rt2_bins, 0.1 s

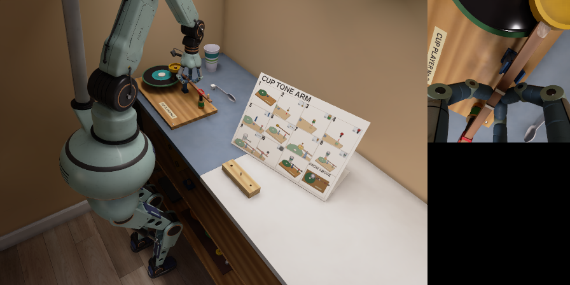R 361 187 909, -8 0 -100, 100 -1 -8, 8, tips 0 -17 132, 8 6 130, -6 6 131. Base. Camera -249 -906 1716, 41 60 -69, 84 -55 3

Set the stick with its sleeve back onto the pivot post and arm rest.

0 128 128 128 128 128 128 255 128 126 129 129 129 129 127 130 129 128 128 128
